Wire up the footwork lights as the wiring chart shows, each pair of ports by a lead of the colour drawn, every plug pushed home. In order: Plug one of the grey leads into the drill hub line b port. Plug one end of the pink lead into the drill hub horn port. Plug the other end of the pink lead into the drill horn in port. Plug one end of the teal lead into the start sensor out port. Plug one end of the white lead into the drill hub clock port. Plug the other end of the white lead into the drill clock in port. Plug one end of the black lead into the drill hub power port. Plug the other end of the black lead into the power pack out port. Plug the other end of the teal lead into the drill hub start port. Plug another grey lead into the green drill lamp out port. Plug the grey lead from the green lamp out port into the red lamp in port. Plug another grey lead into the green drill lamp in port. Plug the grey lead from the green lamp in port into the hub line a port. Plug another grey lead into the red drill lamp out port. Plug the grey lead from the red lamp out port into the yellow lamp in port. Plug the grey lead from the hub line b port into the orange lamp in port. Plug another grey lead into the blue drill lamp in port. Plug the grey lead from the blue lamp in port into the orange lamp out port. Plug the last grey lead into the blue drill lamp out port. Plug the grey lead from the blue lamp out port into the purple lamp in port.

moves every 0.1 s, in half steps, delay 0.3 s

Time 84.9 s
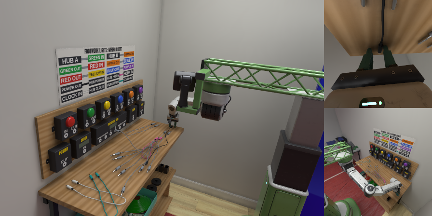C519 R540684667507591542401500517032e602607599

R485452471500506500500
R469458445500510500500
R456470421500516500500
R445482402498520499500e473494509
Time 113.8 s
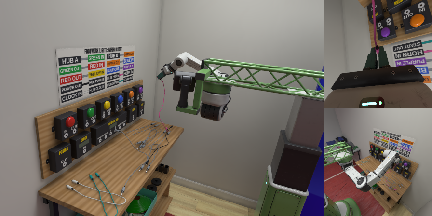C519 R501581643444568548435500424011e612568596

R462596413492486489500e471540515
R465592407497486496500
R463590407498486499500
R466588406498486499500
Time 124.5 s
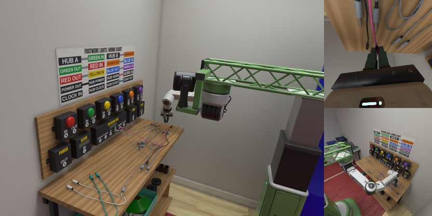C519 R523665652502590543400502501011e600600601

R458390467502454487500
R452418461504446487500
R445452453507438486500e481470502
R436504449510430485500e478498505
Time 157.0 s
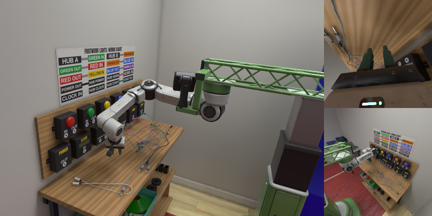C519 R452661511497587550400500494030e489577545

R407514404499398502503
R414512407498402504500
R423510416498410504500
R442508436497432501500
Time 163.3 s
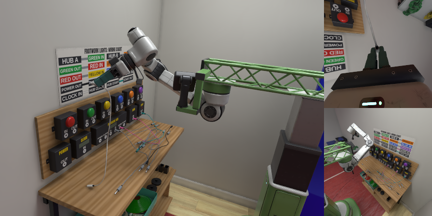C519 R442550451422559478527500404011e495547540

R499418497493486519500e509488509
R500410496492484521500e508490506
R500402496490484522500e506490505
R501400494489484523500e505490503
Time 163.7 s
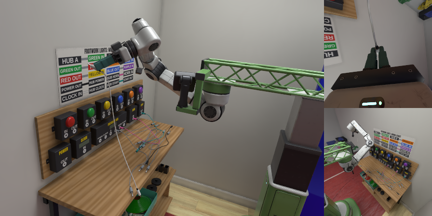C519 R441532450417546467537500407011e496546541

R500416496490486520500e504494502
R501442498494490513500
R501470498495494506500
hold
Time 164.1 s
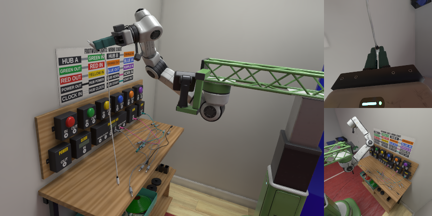C519 R441514450416532456546500411011e498544542

hold
hold
hold
hold
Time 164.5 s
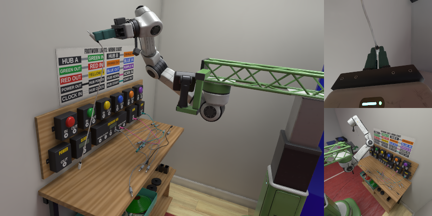C519 R441506449417526451551500414011e498544542

hold
hold
hold
hold
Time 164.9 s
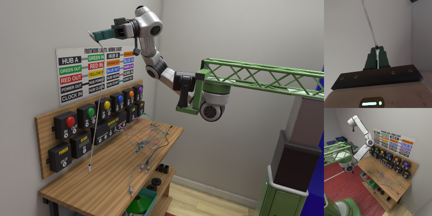C519 R441507449417526451550500414011e498544542

hold
hold
hold
hold
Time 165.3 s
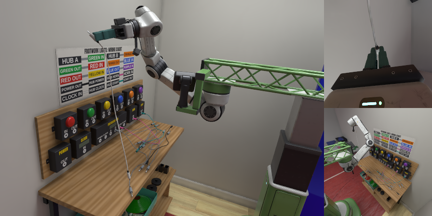C519 R441507449417526451550500414011e498544542

hold
hold
hold
hold
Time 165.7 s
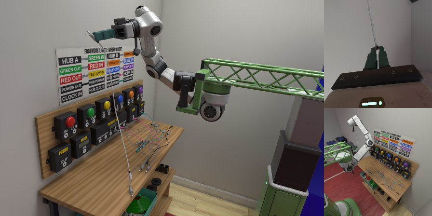C519 R441507449417526451550500414011e498544542

hold
hold
hold
hold
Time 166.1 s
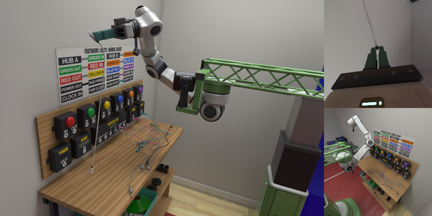C519 R441507449417526451550500414011e498544542

hold
hold
hold
hold
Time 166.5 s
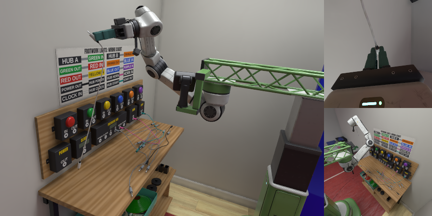C519 R441507449417526451550500414011e498544542

hold
hold
hold
hold
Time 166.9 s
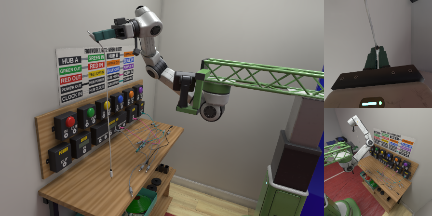C519 R441507449417526451550500414011e498544542

hold
hold
hold
hold
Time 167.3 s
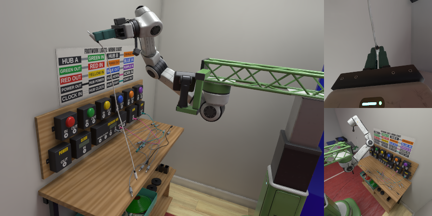C519 R441507449417526451550500414011e498544542

hold
hold
hold
hold
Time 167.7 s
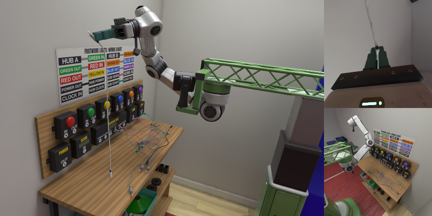C519 R441507449417526451550500414011e498544542

hold
hold
hold
hold
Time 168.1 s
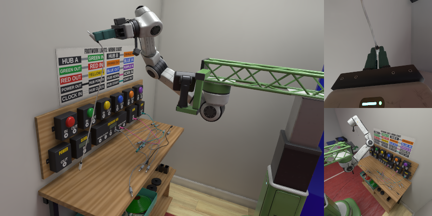C519 R441507449417526451550500414011e498544542

hold
hold
hold
hold
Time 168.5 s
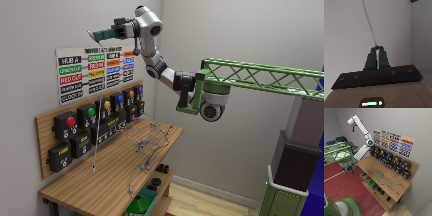C519 R441507449417526451550500414011e498544542

hold
hold
hold
hold
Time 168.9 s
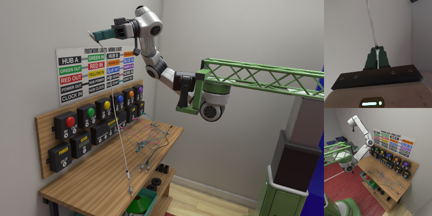C519 R441507449417526451550500414011e498544542

hold
hold
hold
hold
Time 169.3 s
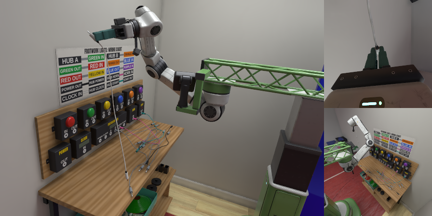C519 R441507449417526451550500414011e498544542

hold
hold
hold
hold
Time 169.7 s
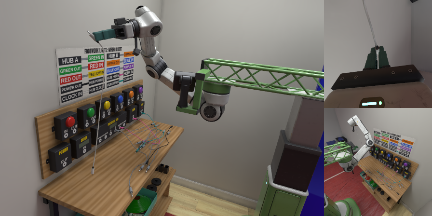C519 R441507449417526451550500414011e498544542

hold
hold
hold
hold
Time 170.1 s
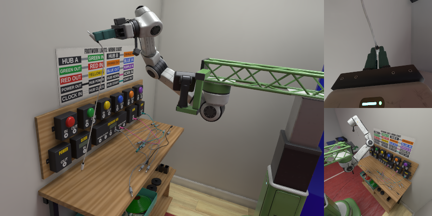C519 R441507449417526451550500414011e498544542

hold
hold
hold
hold
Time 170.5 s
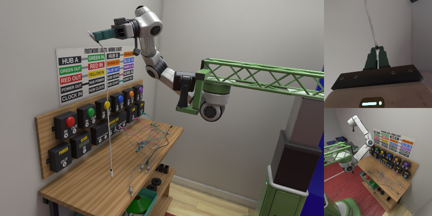C519 R441507449417526451550500414011e498544542

hold
hold
hold
hold
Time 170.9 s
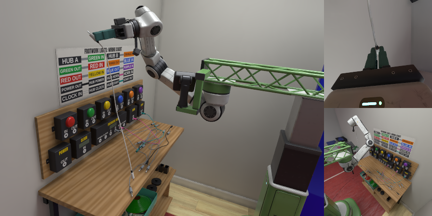C519 R441507449417526451550500414011e498544542

hold
hold
hold
hold
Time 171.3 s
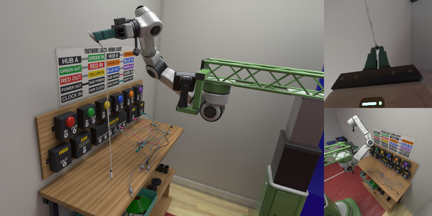C519 R441507449417526451550500414011e498544542

hold
hold
hold
hold
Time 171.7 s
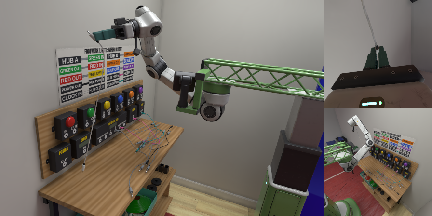C519 R441507449417526451550500414011e498544542

hold
hold
hold
hold
